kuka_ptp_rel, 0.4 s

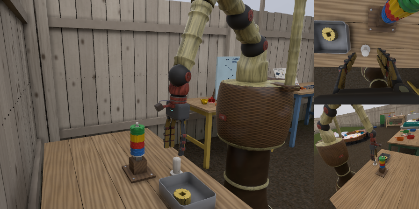R joints -23 55 -6 106 -3 23 -163, 593 238 116, 4 0 -100, 16 -99 1, 71. Torso joints 320. Camera 937 979 474, -33 -92 -22, -94 34 0

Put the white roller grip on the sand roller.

PTP_REL {A1 0.02, A2 0.77, A3 0.05, A4 -1.06, A5 2.02, A6 1.97, A7 -2.70}
